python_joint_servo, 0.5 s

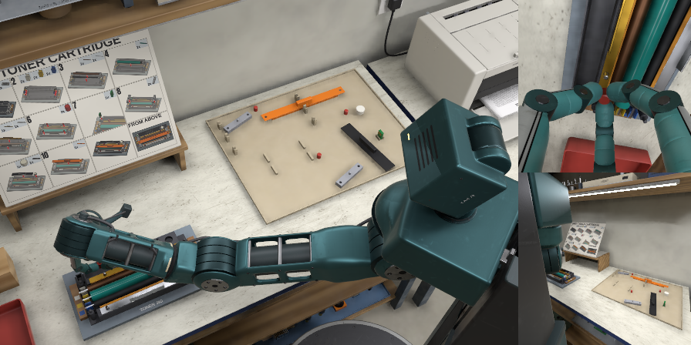R joints -31 67 50 -40 -103 -117, 626 245 103, 0 0 -100, -69 72 0, 7, tips 0 -12 152, 10 6 152, -11 6 152. Torso joints 491. Base. Camera 36 581 1252, 30 -51 -80, -85 -53 3
arm.servo_j([-0.538, 1.177, 0.865, -0.700, -1.791, -2.041])
arm.gripper.move(0.007)
arm.move_thumb(0.000, -0.012, 0.152)
arm.move_index(0.010, 0.006, 0.152)
arm.move_middle(-0.011, 0.006, 0.152)
torso.move(0.491)
base.move(0.000, 0.000, 0.000)

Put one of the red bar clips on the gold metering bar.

arm.servo_j([-0.538, 1.187, 0.865, -0.701, -1.799, -2.047])
arm.gripper.move(0.000)
arm.move_thumb(0.000, -0.005, 0.148)
arm.move_index(0.001, 0.002, 0.147)
arm.move_middle(-0.002, 0.000, 0.147)
torso.move(0.461)
